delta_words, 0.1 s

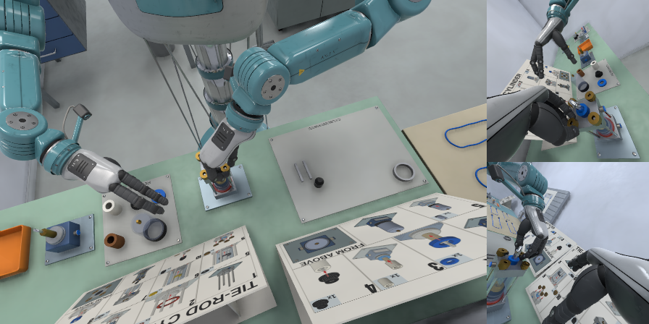R -236 465 169, 46 88 -11, 71 -44 -55, 96, tips 15 -12 123, 21 106 124, 4 106 125. L -90 505 234, 0 100 0, 73 0 69, 10, tips 15 -33 124, 22 -60 125, 4 -55 125. Base. Camera 669, -9 90 43, 99 10 0

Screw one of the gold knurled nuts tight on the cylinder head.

R right 0t500500500i500500500m500500500 L right 0 tipaway 0 open 3t500502500i500498500m500498500 B500500500
